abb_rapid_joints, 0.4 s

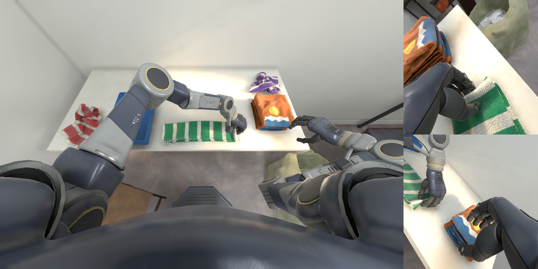R joints 47 18 22 105 60 -115 -67, 363 -393 178, 32 19 -93, 81 46 37, 44, tips 15 17 124, 21 76 126, 4 77 126, -13 77 122, -27 79 109. L joints -18 82 -130 47 -36 31 127, 457 -182 18, 0 10 -99, 2 99 10, 16, tips 15 -30 125, 21 -60 126, 4 -61 126, -13 -60 122, -28 -64 109. Torso joints 624. Base. Head 0 62. Camera 97 -2 666, 47 0 -88, 0 -100 0
T_ROB_R: MoveAbsJ [46.7,18.4,22.4,104.7,59.5,-115.1,-66.8], vmax, fine, tool0;
T_ROB_R: g_MoveTo 44.3;
T_ROB_R: Set_thumb [14.9,17.1,124.5];
T_ROB_R: Set_index [21.3,76.4,125.7];
T_ROB_R: Set_middle [3.7,76.5,125.5];
T_ROB_R: Set_ring [-12.5,76.8,121.6];
T_ROB_R: Set_little [-27.0,78.9,109.2];
T_ROB_L: MoveAbsJ [-18.2,81.5,-130.4,46.8,-36.0,31.2,126.7], vmax, fine, tool0;
T_ROB_L: g_MoveTo 15.9;
T_ROB_L: Set_thumb [15.2,-29.8,125.1];
T_ROB_L: Set_index [21.0,-60.2,126.0];
T_ROB_L: Set_middle [3.7,-61.4,125.6];
T_ROB_L: Set_ring [-12.6,-60.1,121.9];
T_ROB_L: Set_little [-27.9,-63.9,109.5];
Set_torso [624.4];
Set_base [0.0,0.0,0.0];
Set_head [-0.1,61.9];

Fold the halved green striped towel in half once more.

T_ROB_R: MoveAbsJ [46.6,18.5,22.3,104.7,59.5,-115.0,-66.7], vmax, fine, tool0;
T_ROB_R: g_MoveTo 44.5;
T_ROB_R: Set_thumb [15.0,16.9,124.3];
T_ROB_R: Set_index [21.0,75.8,126.1];
T_ROB_R: Set_middle [3.8,76.1,124.8];
T_ROB_R: Set_ring [-12.4,76.4,121.5];
T_ROB_R: Set_little [-27.4,78.3,109.4];
T_ROB_L: MoveAbsJ [-17.0,81.6,-130.5,48.1,-36.1,30.7,126.3], vmax, fine, tool0;
T_ROB_L: g_MoveTo 0.0;
T_ROB_L: Set_thumb [15.2,-38.5,124.3];
T_ROB_L: Set_index [21.2,-48.5,125.0];
T_ROB_L: Set_middle [3.7,-51.7,125.0];
T_ROB_L: Set_ring [-12.7,-50.6,121.6];
T_ROB_L: Set_little [-27.5,-54.1,109.5];
Set_base [-0.1,0.0,0.0];
